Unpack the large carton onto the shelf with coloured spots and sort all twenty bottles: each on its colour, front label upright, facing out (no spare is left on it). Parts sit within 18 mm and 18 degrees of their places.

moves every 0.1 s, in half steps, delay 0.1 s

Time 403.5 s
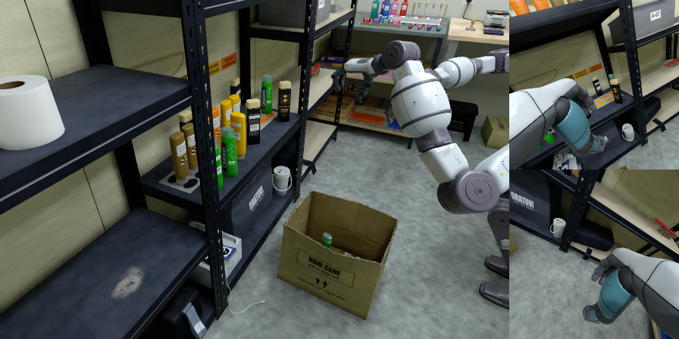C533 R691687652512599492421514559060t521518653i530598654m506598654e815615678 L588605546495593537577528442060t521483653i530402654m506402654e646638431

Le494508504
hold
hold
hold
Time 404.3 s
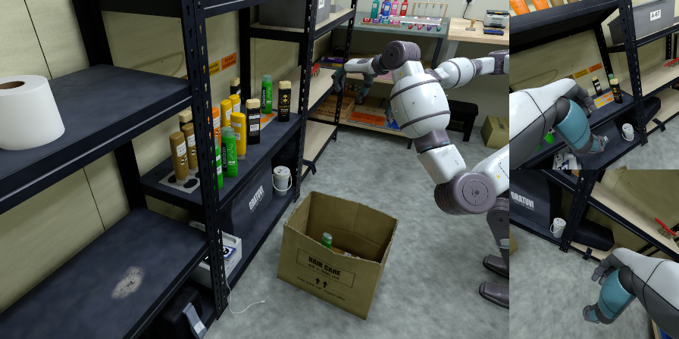C533 R691687652512599491421515559060t521518653i530598654m506598654e815617678 L588606546495593537577527442060t521483653i530402654m506402654e645639432

B504504502
B509509504
B515515505
B520520507
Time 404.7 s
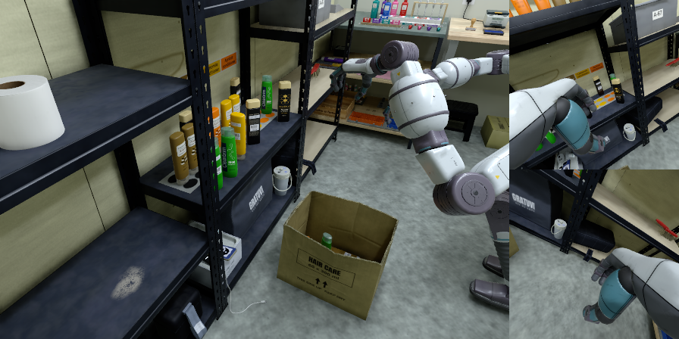C533 R687687651512599491420514559060t521518653i530598654m506598654e812617678 L585605544494593537577528443060t521483653i530402654m506402654e643639431

B524524509
B527527510
B530531511
B533534513
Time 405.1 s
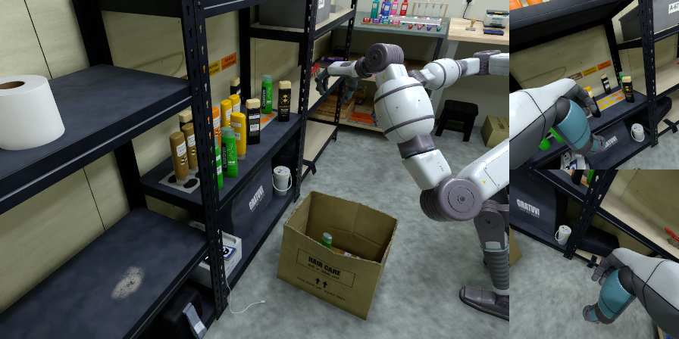C533 R669687646512599492419515557060t521518653i530598654m506598654e795617676 L569605536493593537579528445060t521483653i530402654m506402654e632639425

B536536514
B538538514
B539539514
B539540515
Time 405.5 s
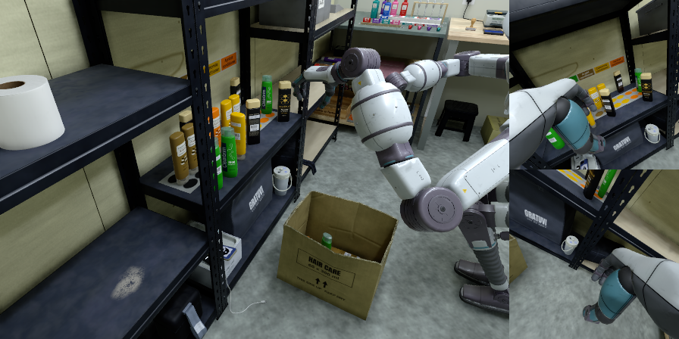C533 R642687637512599492417515554060t521518653i530598654m506598654e767617672 L547606524492593537581527448060t521483653i530402654m506402654e614639415

B539540515
L500500500 B538539514
B536537513
B534534513
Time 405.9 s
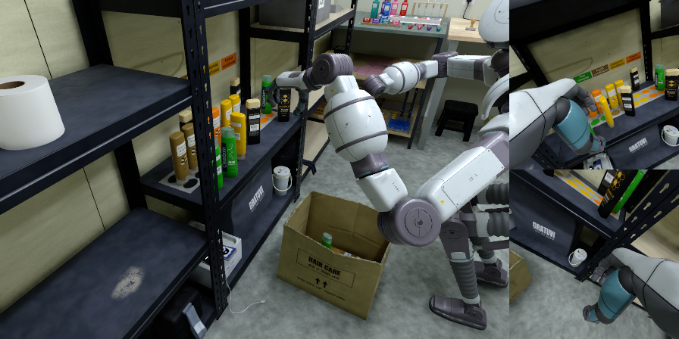C533 R613687626513599493415515550060t521518653i530598654m506598654e737617667 L523606509491593536583527451060t521483653i530402654m506402654e595639404

B531531512
B528528511
B524525509
B520521508
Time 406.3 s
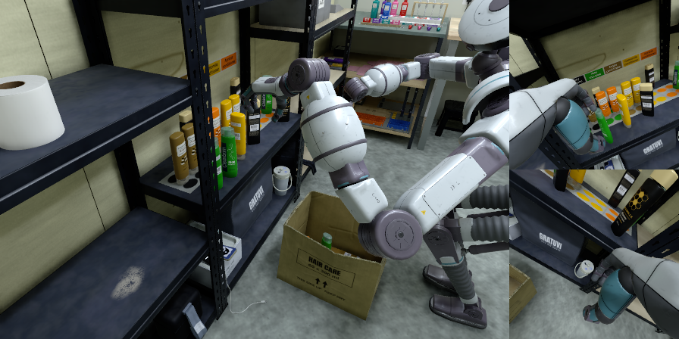C533 R592687617513599493413515547060t521518653i530598654m506598654e713617662 L505606497490593536584527454060t521483653i530402654m506402654e580639394

B516516506
B511511504
B506506502
hold
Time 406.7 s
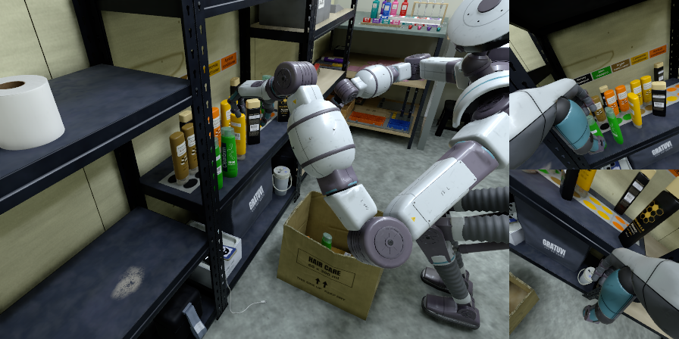C533 R581688612513599494412515546060t521518653i530598654m506598654e700617658 L497606491489593536585527455060t521483653i530402654m506402654e572639388

hold
hold
hold
hold
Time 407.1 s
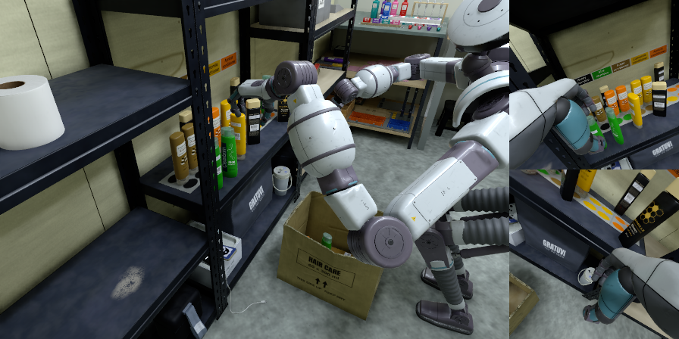C533 R581687612513599493412515546060t521518653i530598654m506598654e699617658 L497606491489593536585527455060t521483653i530402654m506402654e572639387

hold
hold
R487488501502498501500 L504516495491498501500
R468472504504496502500t500501500i500499500m500499500 L506536492480496500500
R441458510506496502500t500504500i500498500 L508558486467492501500
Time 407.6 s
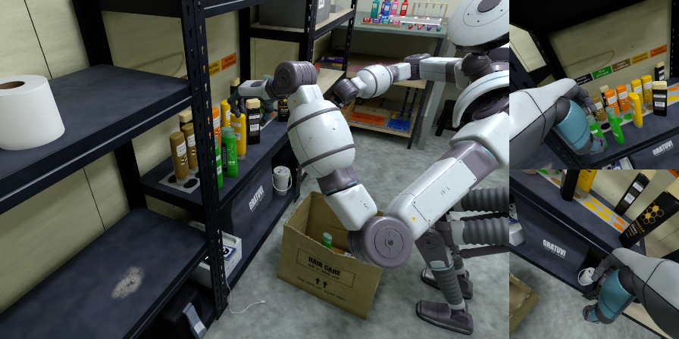C533 R580687612513599494412514545060t521518653i530598654m506598654e699617658 L497607490489593534585527455060t521483653i530402654m506402654e572639387

R422450514508496501500t500501500i500499500 L510566482462492501500
R404448522508496501500t500503500i500498500m500499500e418482489 L509554484469494502500
R390446527508498501500t501508500i500495500m500497500e409480483 L507534490480498500500
R386446532508498501500t500502500i500498500e407478480 L504516495491500501500
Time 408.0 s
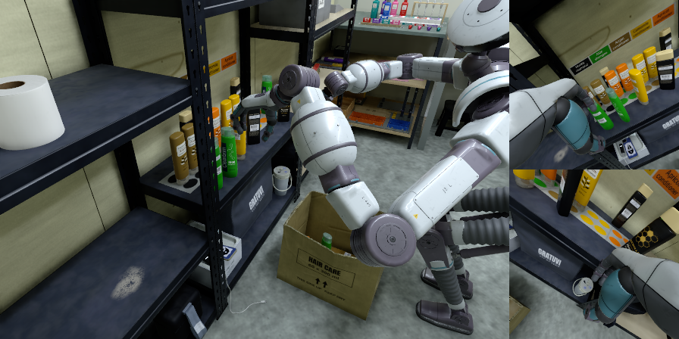C533 R565677616512599499411511543057t521520653i530596654m506597654e686615656 L499619486487598511587517455060t521483653i530402654m506402654e572636384

R386448532506498501500t500505500i500496500e407482473
R394452533506500501500t500497500i500501500e414482472 L500502500
R399452533506500501500e419480470
R403454534508500501500t500497500i500502500e422476469
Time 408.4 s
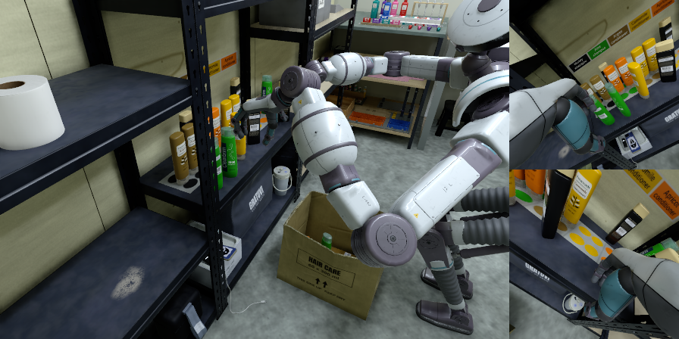C533 R542666622513599503410510543049t522524653i530592655m506595654e667610651 L499621485486599507587515454060t521483653i530402654m506402654e572635384

R403450534508498501500e421474466
R404438535508498501500e423468462
R407426539508496501500e426464460
R418408539511492505500e439452465
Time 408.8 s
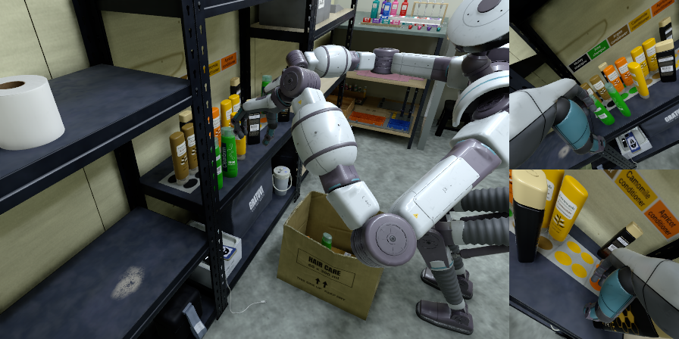C533 R522656629513599507410509543052t521522653i530594655m506595654e650605644 L499621485486599507587515454060t521483653i530402654m506402654e572635384

R434400537513488506500e455448474
R446396540516486509500e467448481
R448406545519486511500e475456483
R441426546519490512500e473466477
